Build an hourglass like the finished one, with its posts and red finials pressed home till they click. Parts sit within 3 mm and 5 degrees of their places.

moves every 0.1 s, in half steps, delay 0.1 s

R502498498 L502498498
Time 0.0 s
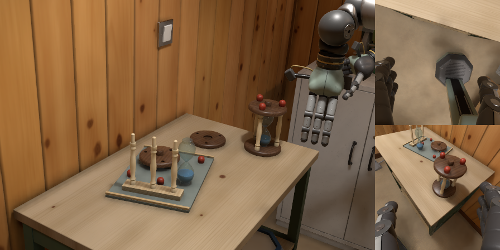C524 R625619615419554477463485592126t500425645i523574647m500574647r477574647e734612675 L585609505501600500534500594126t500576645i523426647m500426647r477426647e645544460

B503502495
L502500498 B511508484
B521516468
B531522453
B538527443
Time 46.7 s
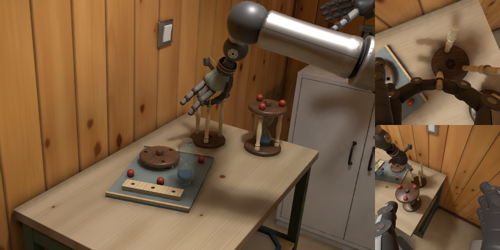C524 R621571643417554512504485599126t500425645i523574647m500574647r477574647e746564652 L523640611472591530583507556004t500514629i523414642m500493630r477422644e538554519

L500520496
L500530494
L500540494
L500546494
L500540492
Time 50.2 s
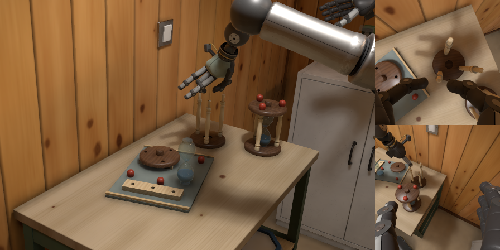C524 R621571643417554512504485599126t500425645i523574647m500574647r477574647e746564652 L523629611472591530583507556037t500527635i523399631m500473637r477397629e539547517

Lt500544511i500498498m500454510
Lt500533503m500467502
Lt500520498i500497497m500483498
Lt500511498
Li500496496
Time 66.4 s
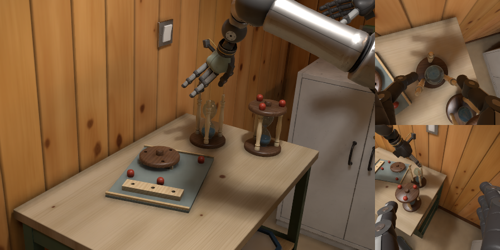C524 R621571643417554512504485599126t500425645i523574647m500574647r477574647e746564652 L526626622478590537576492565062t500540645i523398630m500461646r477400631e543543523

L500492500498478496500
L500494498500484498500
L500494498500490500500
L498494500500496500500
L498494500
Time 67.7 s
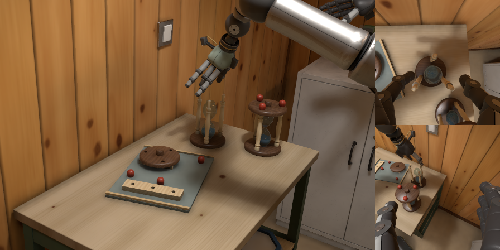C524 R621571643417554512504485599126t500425645i523574647m500574647r477574647e746564652 L526624623474591532564491576088t500552648i523398630m500446649r477400631e545542527

Lm500480497
hold
hold
hold
L485498481500498500500t500499499m500501500r500498498
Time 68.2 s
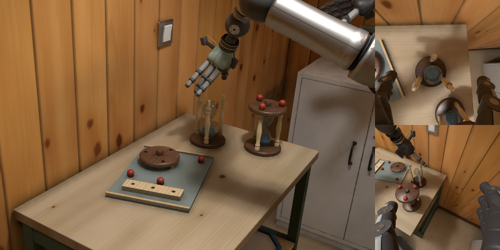C524 R621571643417554512504485599126t500425645i523574647m500574647r477574647e746564652 L526624623474591532564491576126t500576645i523398630m500427647r477400631e545542527

L470502463500494500500t500495500m500505500
L455510444500490500500t500492500m500509500
L444522431500486500500t500490500m500510500
L440532423500484500500t500490499m500511499
L440540421500482500500t500491499m500511499
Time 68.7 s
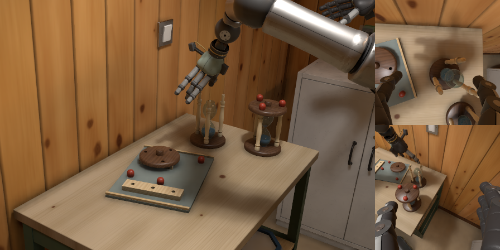C524 R621571643417554512504485599126t500425645i523574647m500574647r477574647e746564652 L513629608471591529556491582109t500565646i523398630m500438647r477400632e540545515

L440542421500480500500t500493499m500511500
L442544423500478500500t500494499m500511500
L444548425500478500500t500494500m500511500
L444552427500480500500t500493500m500512495e488528467
L442556431500482500500t500492500m500512490e491526472
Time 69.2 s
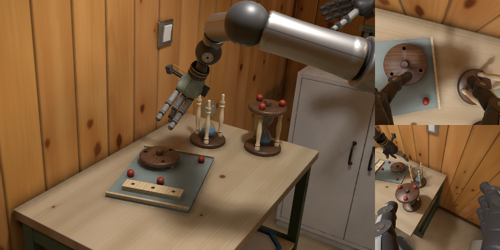C524 R621571643417554512504485599126t500425645i523574647m500574647r477574647e746564652 L496642588466591523539491592083t500556645i523398630m500455646r477400632e535552502

L447562437500482500500t500491500m500511487e491534478
L457564450500486502500t500491498m500510488e491546482
L468562462500490502500t500490495m500504493e491550490
L483548479500494500500t500490492m500504497e496536498
L495534488t500490489
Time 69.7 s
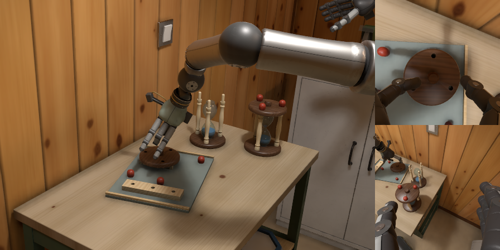C524 R621571643417554512504485599126t500425645i523574647m500574647r477574647e746564652 L485659576464591519528491596056t500542641i523398630m500469631r477400632e533563497

L500518496t500491488
L502510498t500493493m500502499
Lt500499502i500502502m500506498r500498498
L502500498t500503502i500499499m500499500r500497497
Lt500499498m500499501
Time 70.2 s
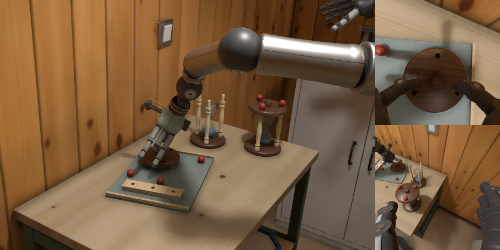C524 R621571643417554512504485599126t500425645i523574647m500574647r477574647e746564652 L485662576464591519528491596043t500534633i523399630m500473630r477401632e533565497

Lt500500498i500499499m500499500
Lt500496498i500503503m500506498r500499499
Lt500498498i500499500m500499500r500496497
L502496500t500499499i500501500m500501500r500497497
Lt500499498i500499499m500496501r500496496
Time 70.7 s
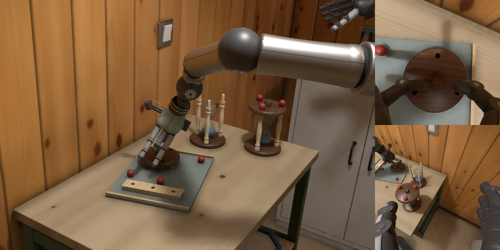C524 R621571643417554512504485599126t500425645i523574647m500574647r477574647e746564652 L485662576464591519528491596041t500532630i523398630m500473630r477400631e533564497

Li500498498
Li500497497
Li500497497
Li500497497
L502500498t500495500i500497498m500503500
L502506500t500494500m500505500
L502514500
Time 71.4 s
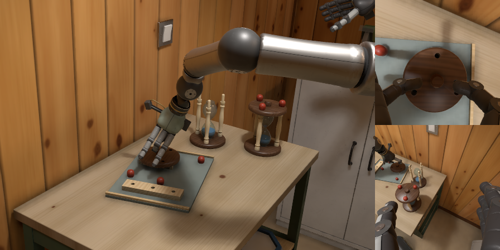C524 R621571643417554512504485599126t500425645i523574647m500574647r477574647e746564652 L485662576464591519528491596040t500530629i523399631m500472630r477397629e533565498

L502518500m500505500
L502520498t500497500m500505500
L502518496
L502512498t500497500m500505500
L502508498t500497500m500505500
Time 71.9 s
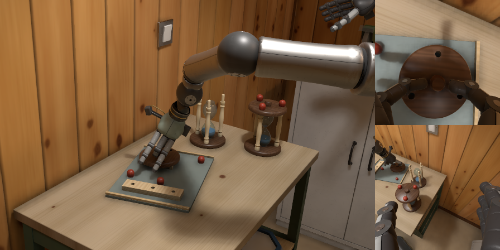C524 R621571643417554512504485599126t500425645i523574647m500574647r477574647e746564652 L485667576464591519528491596028t500525629i523398629m500479630r477397629e533567499

L502504498t500497500
Lt500496500m500505500
Lt500496500m500505500
Lt500501500m500501500
Lt500498498i500502502m500505497r500503502
L500494498t500494496i500506505m500511494r500505504
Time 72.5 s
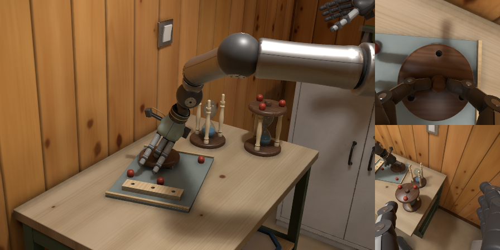C524 R621571643417554512504485599126t500425645i523574647m500574647r477574647e746564652 L486668576464591519528491596020t500522629i523398629m500484631r477398629e533568499

L500486498t500491495m500514492r500506505
L502476500i500506505m500512493r500506505
L502468500t500489495i500506505m500514493r500506505
L502464500i500506505r500507505
L502472498i500507505r500507504
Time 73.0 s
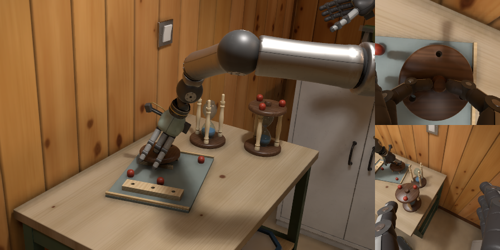C524 R621571643417554512504485599126t500425645i523574647m500574647r477574647e746564652 L485662576464591519528491596018t500521629i523406636m500485630r477407636e533565498

L502486498m500515492r500507504
Lr500507504
Li500503502r500506503
Li500503502r500506503
L502488506i500503502r500505503
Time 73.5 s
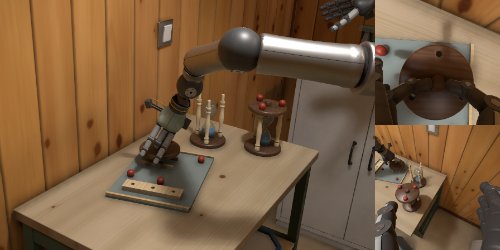C524 R621571643417554512504485599126t500425645i523574647m500574647r477574647e746564652 L485661576464591519528491596018t500520629i523412641m500485631r477417642e533564497

L507470518500504500500
L510450534500506502500r500503502
L514436545500510500500r500504502
L519424557500514500500
L523420565498516500500
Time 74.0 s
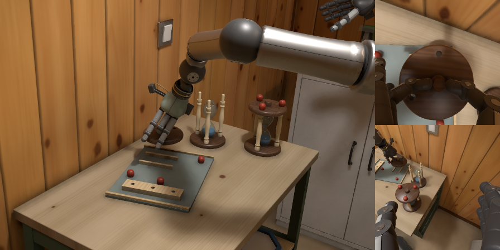C524 R621571643417554512504485599126t500425645i523574647m500574647r477574647e746564652 L488647586465591522535491593017t500520629i523414642m500485631r477422645e534558503

L530424569498516500500
L538428570500518500500
L542434570500518500500e521464553
L546434572500518500500
L552440571498518500500
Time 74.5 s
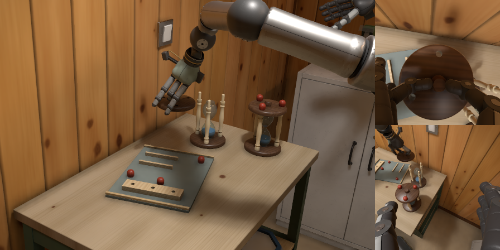C524 R621571643417554512504485599126t500425645i523574647m500574647r477574647e745564652 L498628606469591526550492586017t500520629i523414642m500485631r477422645e539548516

L560446571500518500500
L567458563500516502500
L572476546500514502500
L574498532500512500500
L569520516500510500500
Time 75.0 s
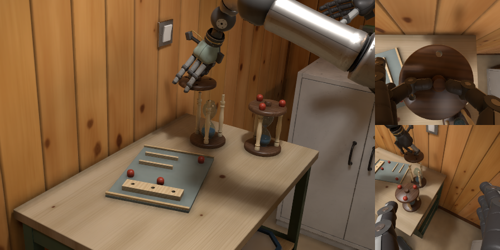C524 R622571643417554512504485599126t500425645i523574647m500574647r477574647e745564652 L517620622472591530562493578017t500520629i523414642m500485631r477422645e544543527

L552532503500506500500
L530532498
L514524499
L504514498
L502506496
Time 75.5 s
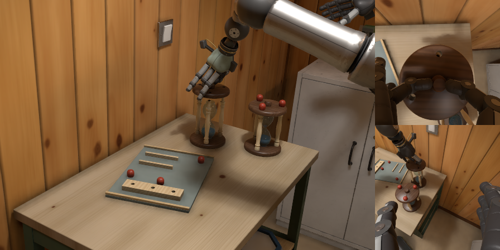C524 R621571643417554512504485599126t500425645i523574647m500574647r477574647e745564652 L525628623473591530564494576017t500520629i523414642m500485631r477423645e544546528

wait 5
L500498496
hold
hold
L500500496
L502502496498500500500
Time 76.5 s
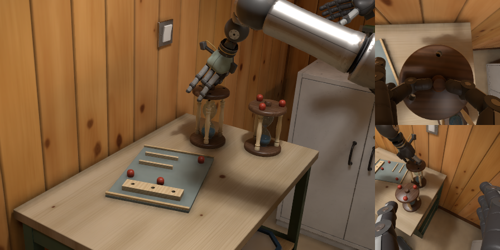C524 R621571643417554512504485599126t500425645i523574647m500574647r477574647e745564652 L525628622473591530564494576017t500520629i523414642m500485631r477423645e544547528

L502502496
L502504496
L500506496500498500500
L500506496
L500508498
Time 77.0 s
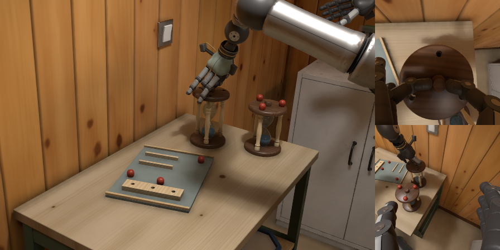C524 R621571643417554512504485599126t500425645i523574647m500574647r477574647e745564652 L525630622473592529564494577017t500520629i523414642m500485631r477423645e544547529

L500508498
L500504496
hold
hold
hold
L500504496
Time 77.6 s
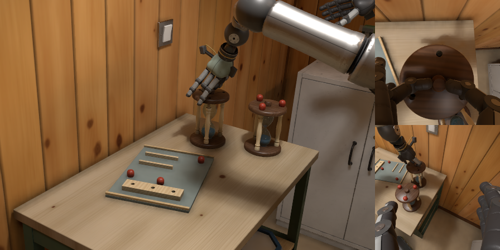C524 R621571643417554512504485599126t500425645i523574647m500574647r477574647e745564652 L525632622473592529564494577017t500520629i523414642m500485631r477423645e544548529

L500512498
L500516498
L502516496t500490495i500499499m500516490
L502512496
L500506496
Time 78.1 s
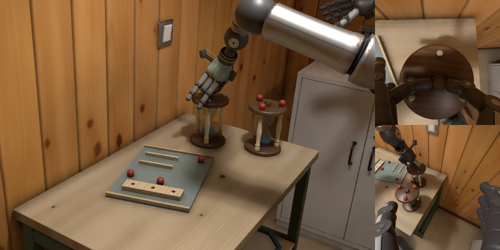C524 R621571644417554512504485599126t500425645i523574647m500574647r477574647e745564652 L525636622473592529564495577017t500520629i523414642m500485631r477423645e543550530

L500502496i500502501
L502502496
Li500504502
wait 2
Lt500495498m500509496
L500502498t500500501i500498499m500501500
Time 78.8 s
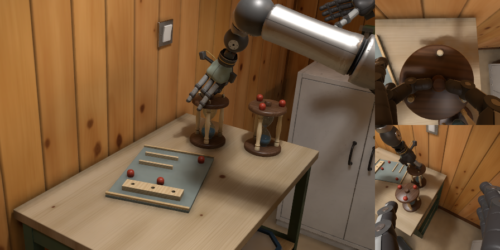C524 R622571643417554512504485599126t500425645i523574647m500574647r477574647e745564652 L525636622473592529564494577018t500521629i523417643m500485631r477423645e543551530

Lt500501500m500499500
Lt500501500
Lt500502500m500498500
Lt500502500
Lt500506500i500499499m500494500r500498499
Lt500509500i500490494m500489499r500488494
Lt500511500i500487491m500488499r500486492
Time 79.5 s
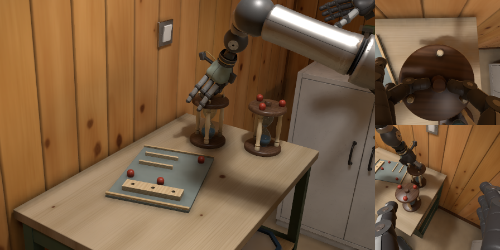C524 R621572643417554512504485599126t500425645i523574647m500574647r477574647e745564652 L525637622473592529564495577029t500525629i523414641m500479631r477420644e543551530

Lt500507501i500488491m500492500r500486492
Lt500503500i500491493r500487491
Li500491492r500490492
Lt500499500i500492493r500491493
Lt500499500i500496496
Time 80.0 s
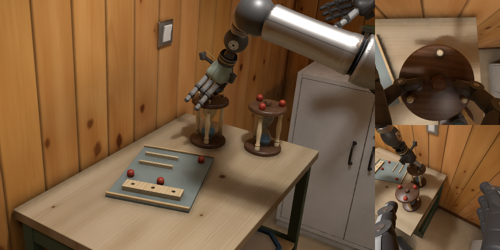C524 R621571643417554512504485599126t500425645i523574647m500574647r477574647e745564652 L525637622473592529564495577042t500531629i523401633m500471631r477401632e543551530

hold
hold
L502486496i500498498
L502464496i500495495
L500450492500502500500
L501448482498504500500
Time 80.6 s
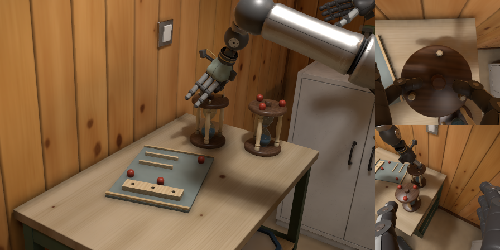C524 R621571643417554512504485599126t500425645i523574647m500574647r477574647e745564652 L525632622473592529564494577042t500531629i523403634m500471631r477398629e544548528

L500464464498506500500
L499490444498508500500
L494510424498510502500e479496437
L489524408496512504500
L487532401496514504500
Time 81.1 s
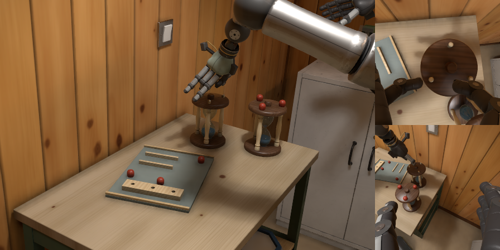C524 R621571643417554512504485599126t500425645i523574647m500574647r477574647e745564652 L524628608473592529569497572042t500531629i523402633m500471631r477398629e539545513

L487538397494514502500
L485542407494514502500
L484546423496514504500
L485558443496512502500
L488574461496512502500
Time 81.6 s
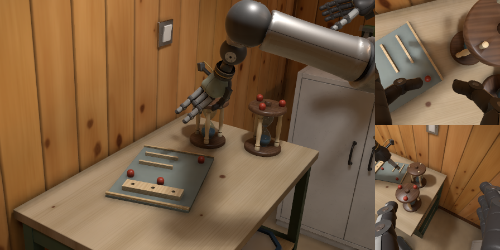C524 R621571643417554512504485599126t500425645i523574647m500574647r477574647e746564652 L520640584474592529578502562042t500531629i523402633m500471631r477398629e535552492

L491586476496510504500e492536500
L493586486496508504500e495530512
L498572492498506502500e495532514
L500550496
L500532498
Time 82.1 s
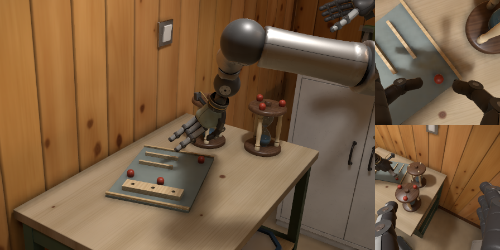C524 R621571643417554512504485599126t500425645i523574647m500574647r477574647e745564652 L518662580475592528583506555042t500531629i523402633m500471631r477398629e533561493

L502520498
L502508498
hold
hold
hold
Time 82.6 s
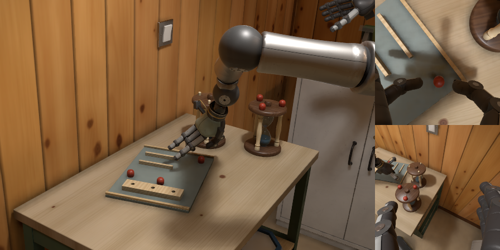C524 R621571643417554512504485599126t500425645i523574647m500574647r477574647e746564652 L518666580475592529583506555042t500531629i523402633m500471631r477398629e533562494

hold
hold
L502498500
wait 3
L502508496t500496500m500504500
L504516492t500494500m500505500
L504522492m500505500
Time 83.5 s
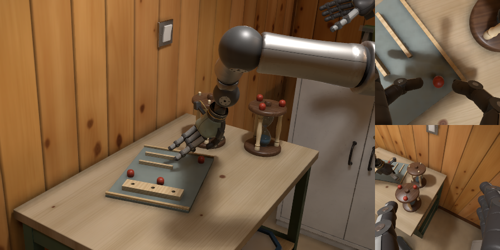C524 R621571643417554512504485599126t500425645i523574647m500574647r477574647e746564652 L518668580475592528583506555037t500528629i523402633m500474631r477398629e533563494

L504524494t500496500m500505500
L504526496t500497500m500505500
L502524498m500505500
L502516498t500497500m500505500
L502510498t500497500m500505500
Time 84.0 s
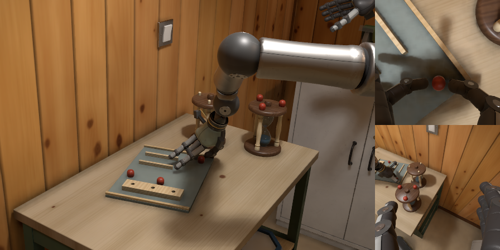C524 R621571643417554512504485599126t500425645i523574647m500574647r477574647e746564652 L518674579475592529583506555026t500524629i523402633m500481631r477398629e532567495

Lt500496500m500505500
Lt500496500m500505500
Lt500496499m500505500
Lt500500499m500501499
L500494498t500497497i500497497m500506496r500502502
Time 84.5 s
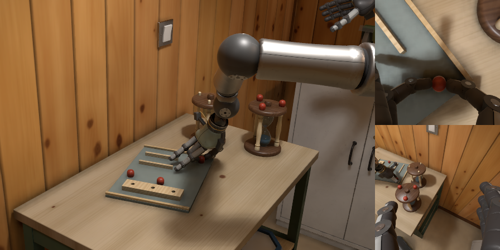C524 R621571643417554512504485599126t500425645i523574647m500574647r477574647e746564652 L518675579475592529583506555018t500521630i523402633m500485631r477398629e532567495

L500490498t500494496i500499500m500511493r500505505
L502480498t500492495i500503502m500513492r500506505
L502472498t500492496i500505504m500512494r500507505
L502470498t500491496i500506505m500513493r500506505
L502472500i500507505m500513494r500507505
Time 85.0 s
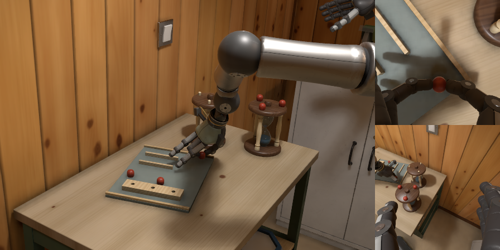C524 R621571643417554512504485599126t500425645i523574647m500574647r477574647e746564652 L519669579475592529583506555016t500520628i523406637m500487629r477405635e533565493

L500482500i500505503r500507504
L500492498i500503502r500506504
Li500504502m500514493r500507504
Li500505503r500507504
L502496498
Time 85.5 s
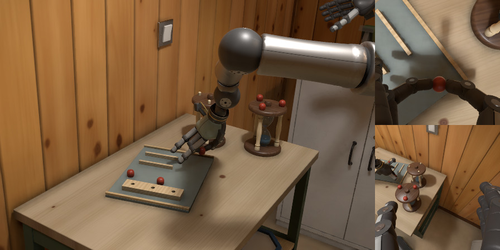C524 R621571643417554512504485599126t500425645i523574647m500574647r477574647e746564652 L518667579475592529583506555015t500520629i523414641m500487630r477415642e533564493

L502476500i500504502r500504502
L502454502r500504502
L502428508e506460500
L501410516i500502501r500503501
L502404532
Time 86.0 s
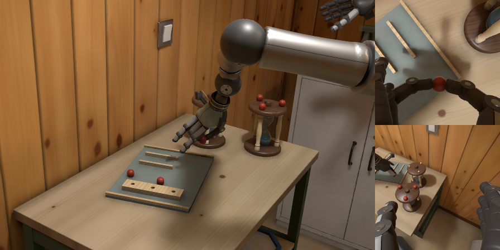C524 R621571643417554512504485599126t500425645i523574647m500574647r477574647e745564652 L518653581474592529583506555015t500520629i523418644m500487630r477421645e534556492

L500408546
L501416564
L500426578
L501436588
L503446590
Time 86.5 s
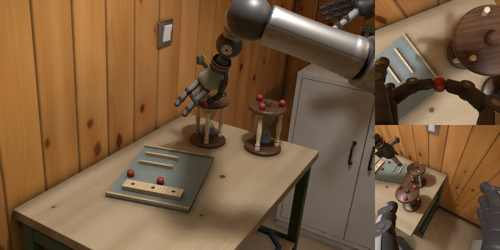C524 R621571643417554512504485599126t500425645i523574647m500574647r477574647e745564652 L518631599475592528583506556015t500520629i523419644m500487630r477422645e538546507

L503458592
L503470590
L502494580
L501516562
L498528536
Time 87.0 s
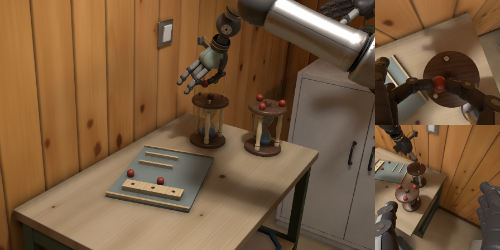C524 R622572644417554512504485599126t500425645i523574647m500574647r477574647e745564652 L519626623475593528583506556015t500520629i523419644m500487630r477422645e545545530

L499528514
L500518502
L500510498
hold
hold
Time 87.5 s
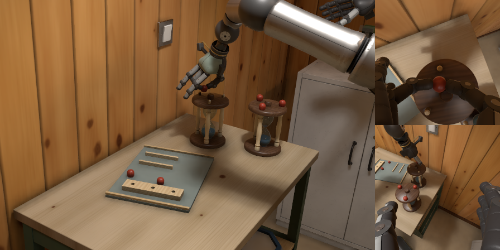C524 R621571643417554512504485599126t500425645i523574647m500574647r477574647e745564652 L519631625474592528583506556015t500520629i523419644m500487630r477422645e546548533

hold
hold
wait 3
L500500494
hold
hold
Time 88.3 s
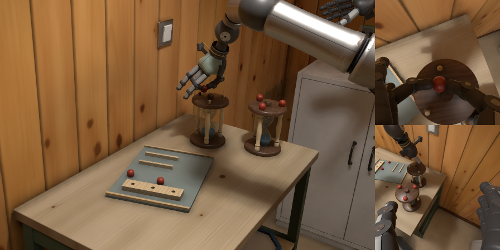C524 R621571643417554512504485599126t500425645i523574647m500574647r477574647e745564652 L519632625474592528583506556015t500520629i523419644m500487630r477422645e545548532

hold
L494498508
L489500517
L487502519
L489504515
L492502506
